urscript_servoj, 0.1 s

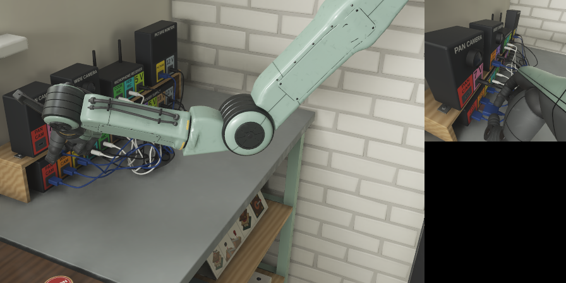R joints -34 34 70 -46 -99 120, 712 219 123, 47 3 -88, 6 -100 0, 6, tips 23 38 129, 24 72 132, 8 54 75, -14 52 67. Torso joints 688. Base. Camera -47 1004 707, 39 -80 -46, -90 -45 2
servoj([-0.5893, 0.5961, 1.2288, -0.8000, -1.7249, 2.1002])
rq_move(241)
set_thumb([0.023, 0.038, 0.129])
set_index([0.024, 0.072, 0.132])
set_middle([0.008, 0.054, 0.075])
set_ring([-0.014, 0.052, 0.067])
set_torso([0.688])
set_base([0.000, 0.000, 0.0000])

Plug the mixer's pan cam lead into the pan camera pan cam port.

servoj([-0.5688, 0.6513, 1.1347, -0.7992, -1.7385, 2.1570])
rq_move(255)
set_thumb([0.027, 0.068, 0.111])
set_index([0.031, 0.044, 0.112])
set_ring([-0.013, 0.052, 0.067])
set_base([0.000, 0.000, 0.0003])
